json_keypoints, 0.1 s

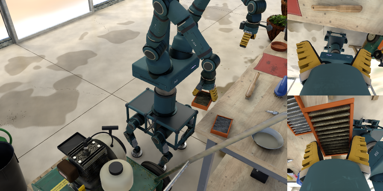R 449 -278 1002, -1 0 -100, -99 -17 1, 70. L 488 78 1168, 0 0 -100, 0 -100 0, 87. Camera 857 -1267 1819, -50 61 -62, 78 63 -1
{"right": {"points": [449.6, -277.4, 1121.8, 493.3, -270.1, 1001.5, 404.4, -285.6, 1002.1]}, "left": {"points": [488.2, 78.2, 1287.7, 488.4, 24.7, 1167.7, 488.3, 131.7, 1167.7]}}

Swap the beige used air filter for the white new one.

{"right": {"points": [486.7, -237.9, 1119.8, 526.2, -230.2, 999.8, 447.4, -245.4, 999.8]}, "left": {"points": [488.3, 78.1, 1287.7, 488.3, 24.6, 1167.8, 488.3, 131.6, 1167.7]}}
